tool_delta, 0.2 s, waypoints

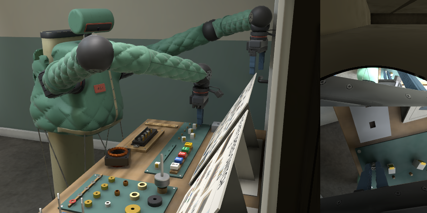R 166 468 1337, 0 100 0, -33 0 -95, 11. L 397 244 1343, 0 100 0, -53 0 -85, 110. Camera 491, 0 29 96, 100 1 0

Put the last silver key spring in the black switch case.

R499501481500500500497 L500500500
